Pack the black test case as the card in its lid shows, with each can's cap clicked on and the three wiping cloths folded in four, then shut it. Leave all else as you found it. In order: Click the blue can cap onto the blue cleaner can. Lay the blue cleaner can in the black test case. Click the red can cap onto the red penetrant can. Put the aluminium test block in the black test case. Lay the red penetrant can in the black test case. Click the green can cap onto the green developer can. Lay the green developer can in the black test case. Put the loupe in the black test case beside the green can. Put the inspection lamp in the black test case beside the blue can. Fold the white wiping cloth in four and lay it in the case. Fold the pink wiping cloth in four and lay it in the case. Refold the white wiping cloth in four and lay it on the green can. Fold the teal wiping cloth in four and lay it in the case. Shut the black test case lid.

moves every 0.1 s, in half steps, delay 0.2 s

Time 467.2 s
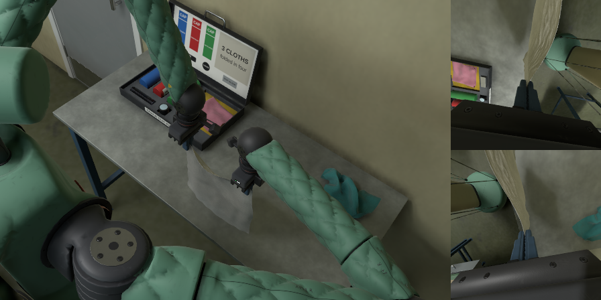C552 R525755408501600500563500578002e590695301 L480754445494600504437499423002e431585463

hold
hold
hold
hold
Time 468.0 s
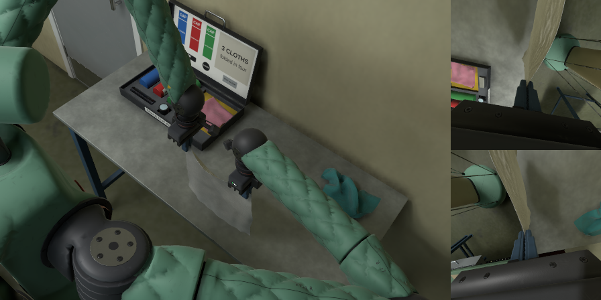C552 R525755406503600498563500577002e590694302 L480754445494600504437499423002e431585463

hold
hold
hold
hold
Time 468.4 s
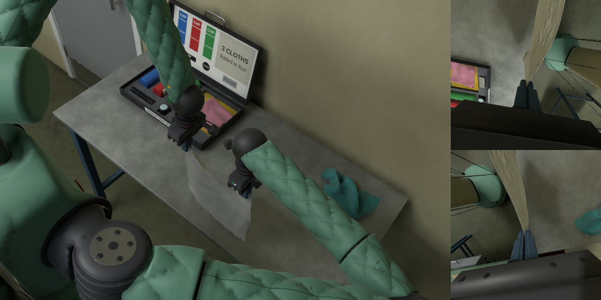C552 R525755406503600498563500577002e590694302 L480754445494600504437499423002e431585463

hold
hold
hold
hold
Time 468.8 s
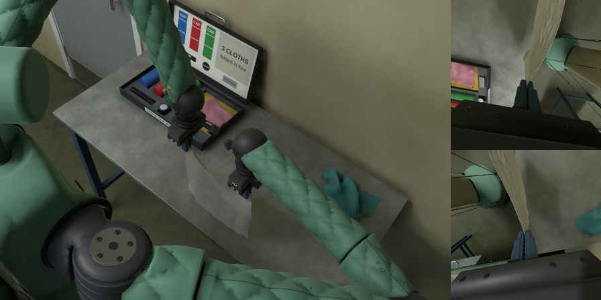C552 R525755406503600498563500577002e590695302 L480754445494600504437499423002e431585463

hold
hold
hold
hold
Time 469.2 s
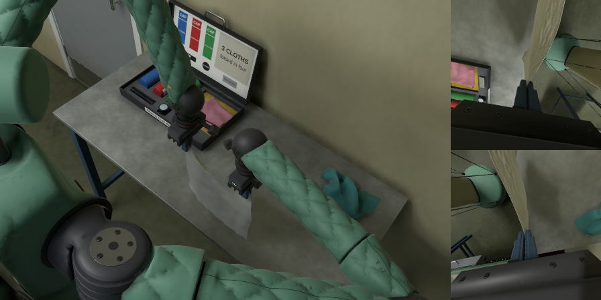C552 R525755406503600498563500577002e590695302 L480754445494600504437499423002e431585463

hold
hold
hold
hold
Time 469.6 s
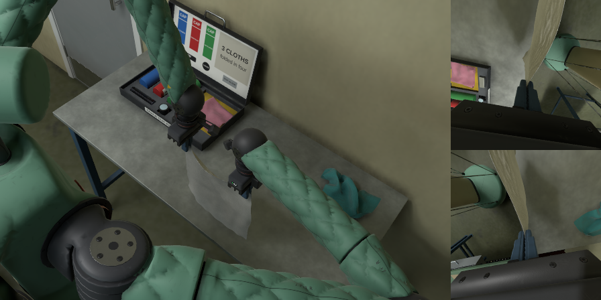C552 R525755406503600498563500577002e590695302 L480754445494600504437499423002e431585463

hold
hold
hold
hold
